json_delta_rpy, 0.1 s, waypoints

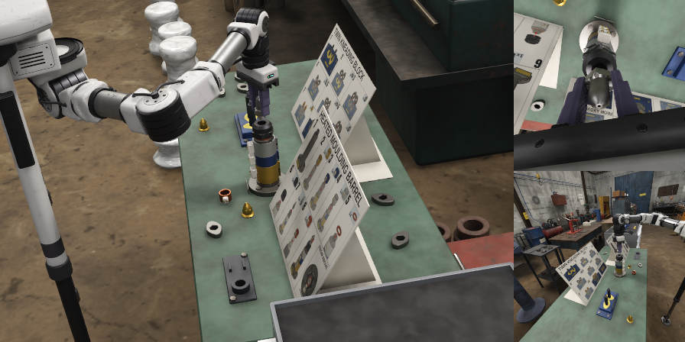R 679 -100 231, -1 1 -100, -26 97 1, 29. Base. Camera 128 -1751 1166, 25 80 -54, 93 -36 -10

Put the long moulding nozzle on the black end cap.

{"arm": {"position": {"x": -1.2, "y": 0.0, "z": -11.7}, "rotation": {"roll": 0.0, "pitch": 0.0, "yaw": -0.1}, "grip": 0.00}, "base": {"forward": 0.7, "left": 0.2, "turn_left": 0.0}}
